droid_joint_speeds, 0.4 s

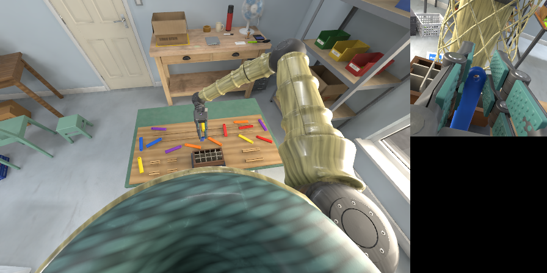R joints 97 28 45 92 -22 -94 41, 541 -120 205, -94 14 -30, 13 99 5, 21. Torso joints 833. Base. Head -15 57. Camera 119 -19 848, 53 -14 -83, -26 -97 0

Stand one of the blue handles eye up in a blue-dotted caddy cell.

[-0.24, -0.16, 0.05, -0.08, 0.52, -0.37, 0.18, 1.00, 0.013, 0.000, 0.000, 0.000, 0.00, 0.00]
